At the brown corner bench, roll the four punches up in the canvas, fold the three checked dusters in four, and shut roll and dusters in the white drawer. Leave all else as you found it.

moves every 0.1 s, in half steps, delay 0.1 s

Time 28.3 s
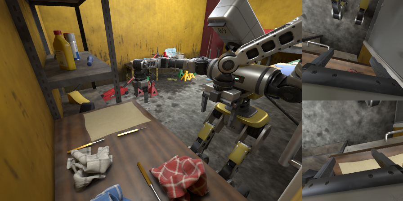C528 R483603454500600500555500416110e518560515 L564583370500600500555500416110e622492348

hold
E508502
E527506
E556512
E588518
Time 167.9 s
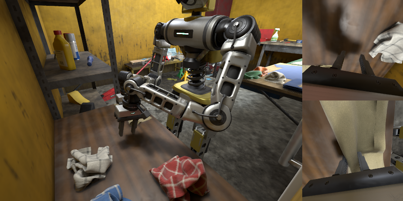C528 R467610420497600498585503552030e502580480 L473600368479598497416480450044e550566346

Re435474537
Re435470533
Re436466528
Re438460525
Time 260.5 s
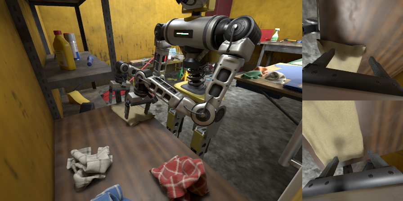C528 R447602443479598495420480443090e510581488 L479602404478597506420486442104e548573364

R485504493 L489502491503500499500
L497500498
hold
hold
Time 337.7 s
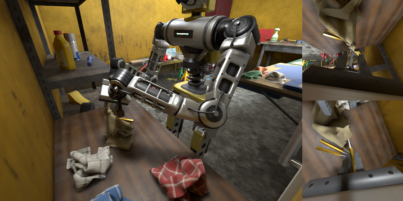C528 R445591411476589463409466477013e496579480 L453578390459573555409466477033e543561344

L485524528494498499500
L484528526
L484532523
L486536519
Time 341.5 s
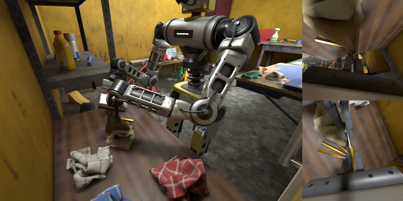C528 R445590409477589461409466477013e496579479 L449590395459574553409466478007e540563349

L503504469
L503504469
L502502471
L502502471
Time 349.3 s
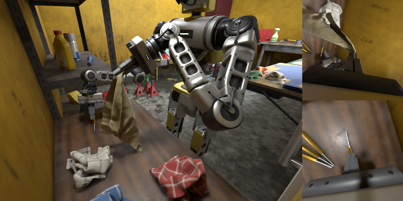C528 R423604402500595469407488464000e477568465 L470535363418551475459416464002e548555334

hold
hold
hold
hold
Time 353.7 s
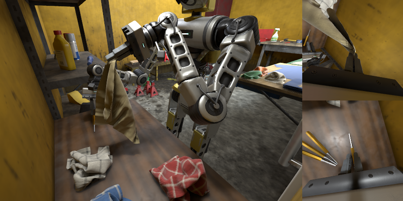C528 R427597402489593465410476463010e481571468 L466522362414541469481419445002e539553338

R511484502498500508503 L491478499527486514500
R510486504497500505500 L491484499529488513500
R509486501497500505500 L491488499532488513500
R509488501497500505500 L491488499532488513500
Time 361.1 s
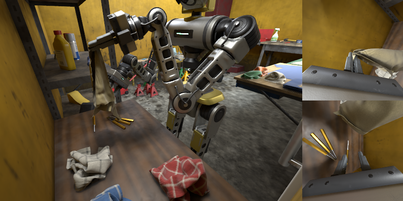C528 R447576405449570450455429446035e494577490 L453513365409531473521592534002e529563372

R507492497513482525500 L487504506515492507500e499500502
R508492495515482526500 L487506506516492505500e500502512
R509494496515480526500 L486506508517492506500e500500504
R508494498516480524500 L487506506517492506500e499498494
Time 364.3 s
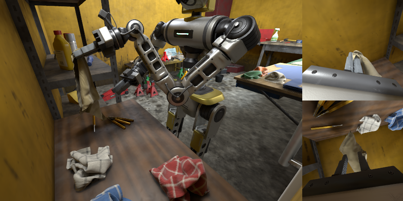C528 R457567401436541435568492427032e477563504 L437520372412532464483549586002e526562385

hold
hold
hold
hold
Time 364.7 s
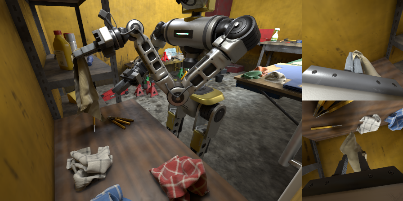C528 R457567401436541435568492427032e477563504 L437520373412532464483549586002e526562385

hold
hold
hold
R493500489498496503500
R485498474497490505500
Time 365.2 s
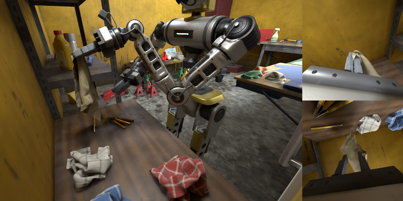C528 R457567400436540435568492428032e477563504 L437520373412532464483549586002e526562385

R476498462496486507500
R472500454494482510500
R470500449493480512500
R470498449494480510500
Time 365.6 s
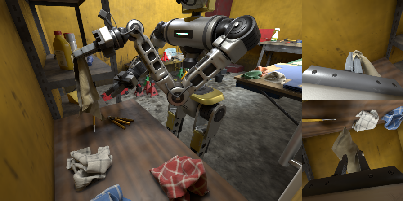C528 R451567390442533425578495438032e473561502 L437520373412532464483549585002e526562385

R471498447494480510500e475484480
R472500450495480511500
R477500460496484510500
R485500472496488507500
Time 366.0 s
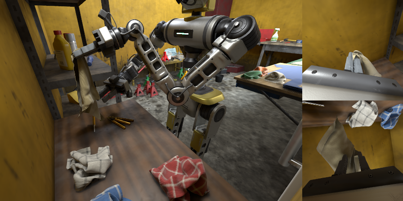C528 R445566380451526417586499449032e468559497 L437521372412532464483549586002e526562385

R492500486
R498500496
hold
hold
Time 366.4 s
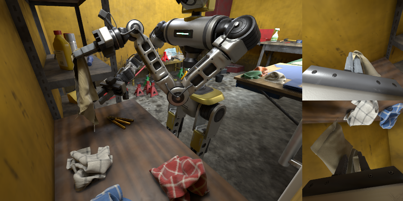C528 R444566378453524415587500451032e468558496 L437520373412532464483549586002e526562385

hold
hold
hold
hold
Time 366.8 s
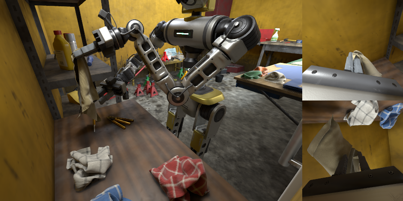C528 R444566378453524415587500451032e468558496 L437520372412532464483549585002e526562385

hold
hold
hold
hold
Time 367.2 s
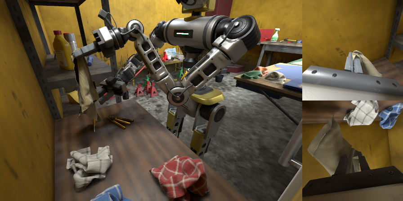C528 R444566378453524415587500451032e468558496 L437520372412532464483549585002e526562385

hold
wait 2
R500500500500500500509
R501500498500506500500
R504502498500512500507
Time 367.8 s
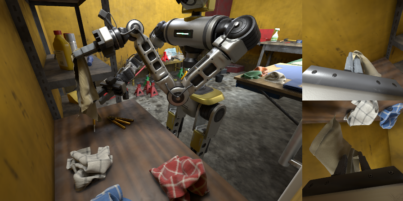C528 R444566378452524416587500451041e468559496 L437520373412532464483549585002e526562385

R505500496500516500500
R503494495500518500500
R500486496500516500500
R499478497500514500500
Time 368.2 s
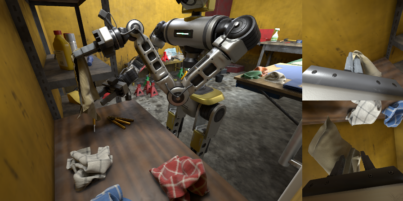C528 R445566377442524422580500441048e472564490 L437520372412532464483549585002e526562385

R499474497500512500500
R498478499500508500500
hold
R500498500
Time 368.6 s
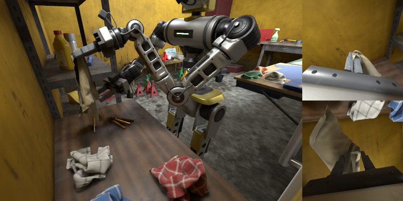C528 R444561376437524426576500435048e472565487 L437520372412532464483549586002e526562385

hold
hold
hold
hold
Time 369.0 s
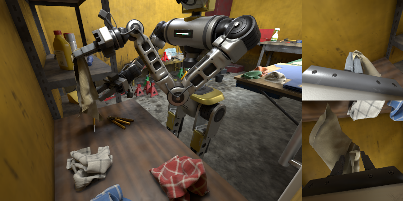C528 R445561376437524426576500435048e472565487 L437520372412532464483549586002e526562385

hold
hold
hold
hold
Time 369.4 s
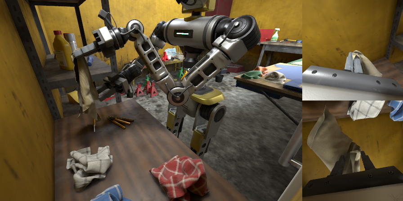C528 R445561376437524426576500435048e472565487 L437520372412532464483549586002e526562385

hold
hold
R500500500500500500487
hold
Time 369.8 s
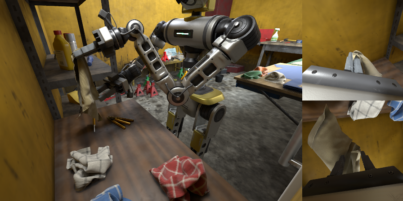C528 R445561376437524426576500435048e472565487 L437520372412532464483549586002e526562385

hold
hold
R500500500500500500487
hold
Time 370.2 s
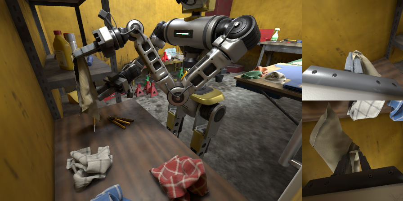C528 R445561376437524426576500435035e472565487 L437520372412532464483549586002e526562385

hold
hold
R500500500500500500490
R500500500500500500490
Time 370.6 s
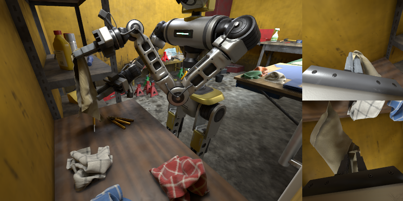C528 R445561376437524426576500435022e472565487 L437520372412532464483549586002e526562385

R500500500500500500497
hold
hold
hold
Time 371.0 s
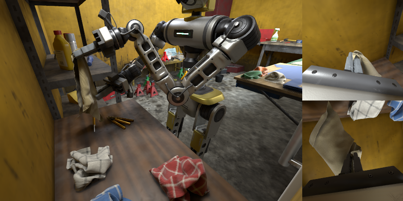C528 R445561376437524426576500435008e472565487 L437520372412532464483549586002e526562385

R500500500500500500495
hold
hold
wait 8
R501498498e529524492
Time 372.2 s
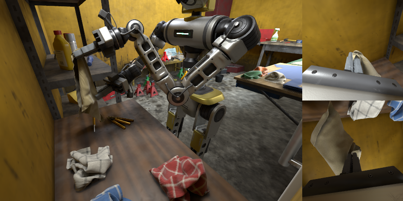C528 R445561376437524426576500435004e472565487 L437520372412532464483549585002e526562385

Re559546487
Re572548483
Re575544481
Re578540476
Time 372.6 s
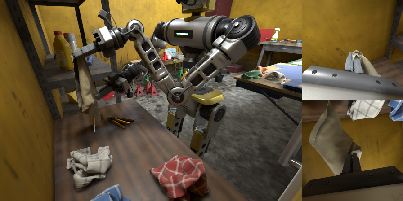C528 R445561376437524426576500435004e486574483 L437520372412532464483549585002e526562385

Re579534471
Re579526467
Re580520462
R499502502e556512471
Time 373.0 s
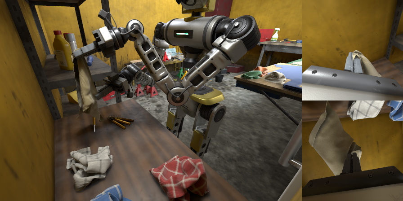C528 R445561376437524426576500435004e499579478 L437520372412532464483549586002e526562385

hold
R500500500
hold
hold
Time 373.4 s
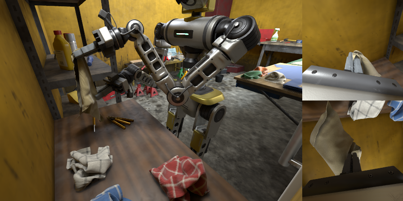C528 R445561376437524426576500435004e506581475 L437521372412532464483549585002e526562385

hold
hold
hold
R500498500507500504500 L505500496495502497500
R502498501514498508500 L510502492488506493500
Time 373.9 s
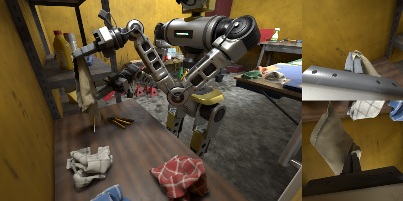C528 R445561376437525427576502435004e505581475 L437521372412532465484550585002e526562384

R503494502519496514500 L516502486480510490500
R503492502525494517500 L520504482473514486500
R503492499526492518500 L525506478472514485500e510504452
R506490499526492518500 L525506475472514485500e513504449
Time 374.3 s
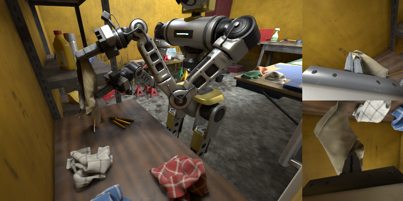C528 R445559377437529428577522440004e499580475 L442521369412534467497566575002e528563376

R506486499528494520500 L527508475472514485500e515504453
R506484499528494520500 L529510476472514485500e518506455
R507484500526492518500 L530510474472514485500e519504453
R507484500526492518500 L531512472472514485500e522504453
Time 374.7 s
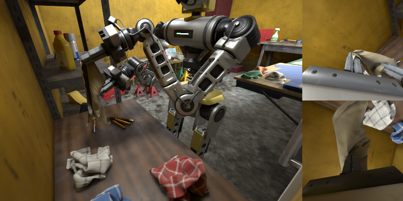C528 R446556376435534431575542450004e494578474 L447523364412536468511579561002e531564369

R506482499526494518500 L534512472473514486500e525502452
R507480497527492517500 L535514470476512485500
R508480498527490517500 L536514468481508486500
R509480496528488515500 L537516466488504485500
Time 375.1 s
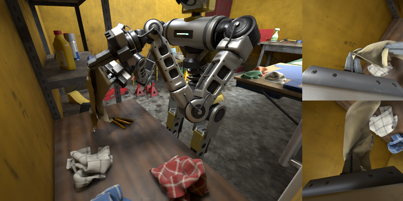C528 R448552376435539435571561465003e487575470 L455526357414540469525587543002e536565358

R510476495528486515500 L541520464491502488500
R513472494528486515500 L543524461493502489500
R513472494528486515500 L546524460493502489500e546508467
R514470492528486515500 L548526459491502488500
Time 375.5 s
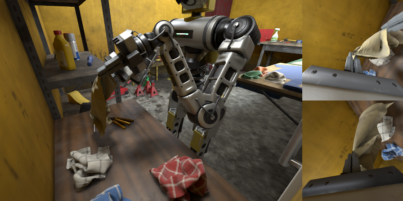C528 R451546375436545438564576490002e477568464 L465531348417546468535587535002e546567350

R514466492529488513500 L550528458491502488500
R514466492528488512500 L548528457491502488500
R511472493523490512500 L541524464494502491500
R508480495515492509500 L530518474495502492500
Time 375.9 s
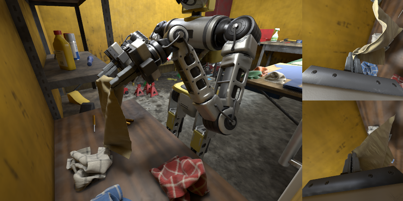C528 R454540373437551441557582509002e472562457 L475536340420550466542586530002e555568346

R504490498507496504500 L516510486
hold
R500500500
R500500500500500500500
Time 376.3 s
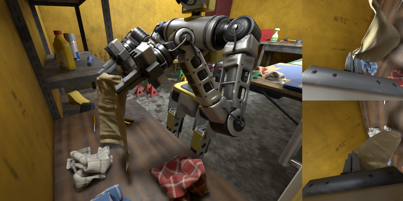C528 R454538373437552442554583515002e470559454 L477538338422552466544585528002e560569345

hold
hold
hold
hold
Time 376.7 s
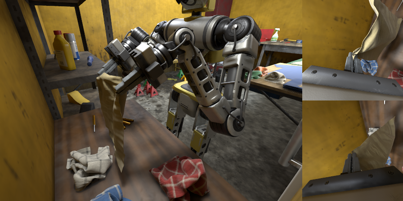C528 R454538373437552442554583515002e470559454 L477538338422552466544585528002e560569345

hold
hold
hold
hold
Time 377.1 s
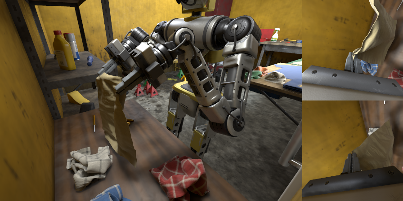C528 R454538373437552442554583515002e470559454 L477538338422552466544585528002e560569345

hold
hold
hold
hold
